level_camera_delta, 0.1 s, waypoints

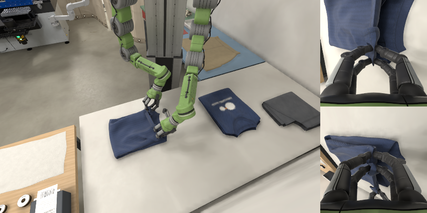R -81 751 588, -36 87 -34, 86 45 23, 0, tips 18 -10 145, 18 6 143, -18 7 143, -18 -10 145. L -13 750 405, -50 86 0, 78 46 42, 0, tips 18 9 144, 18 -8 144, -18 -10 145, -18 7 144. Base. Camera 817, -1 78 63, 100 1 0

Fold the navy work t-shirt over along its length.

R508508504498502505499t500523487i500470480m500469479r500534478 L510508504499500503499t500478487i500533479m500535477r500468478 B500501500
